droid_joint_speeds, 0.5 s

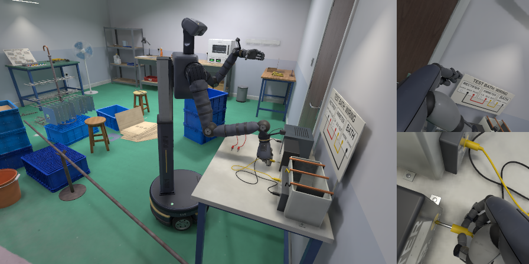R joints 12 14 27 91 -4 -93 106, 484 -499 35, 54 20 -82, -48 -72 -50, 2, tips 17 34 106, 18 58 108, 7 45 62, -10 42 56, -22 42 51. L joints 53 24 -14 109 82 -64 54, 524 43 553, -16 -95 -26, -93 24 -27, 96, tips 15 12 123, 21 -106 124, 4 -106 125, -13 -107 122, -28 -104 102. Torso joints 773. Base. Camera -119 -1410 699, 16 88 -44, 99 -16 4

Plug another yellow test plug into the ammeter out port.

[0.05, 0.02, -0.01, -0.07, 0.00, 0.02, 0.00, 1.00, 0.000, 0.000, 0.000, 0.000, 0.000, 0.000, 0.000, 0.000, 0.000, 0.000, 0.000, 0.000, 0.000, 0.000, 0.000, 0.00, 0.00, 0.00, 0.00, 0.00, 0.00, 0.00, 0.00, 0.000, 0.000, 0.000, 0.000, 0.000, 0.000, 0.000, 0.000, 0.000, 0.000, 0.000, 0.000, 0.000, 0.000, 0.000, 0.000, 0.000, 0.000, 0.000]
